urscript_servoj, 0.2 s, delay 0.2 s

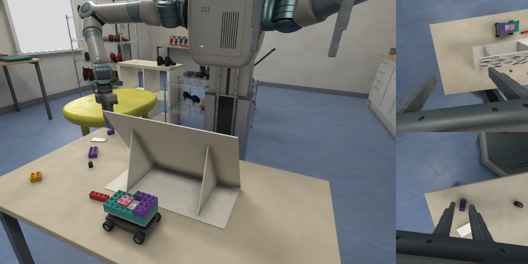R joints 63 92 -116 129 50 -50 72, 250 -491 788, 0 0 -100, 34 94 0, 34. L joints 114 50 -95 107 109 -98 58, 551 284 1216, 0 0 -100, 0 -100 0, 128. Torso joints 781. Base. Camera 1050 301 1249, -84 -34 -42, -39 92 3
servoj([1.0925, 1.6092, -2.0318, 2.2558, 0.8698, -0.8776, 1.2524]) # right
rq_move(188) # right
servoj([1.9914, 0.8777, -1.6574, 1.8701, 1.8975, -1.7184, 1.0051]) # left
rq_move(0) # left
set_torso([0.781])
set_base([0.000, 0.000, 0.0000])

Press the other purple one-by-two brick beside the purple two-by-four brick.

servoj([1.0940, 1.6046, -2.0293, 2.2554, 0.8721, -0.8819, 1.2543]) # right
set_base([0.000, 0.000, 0.0001])
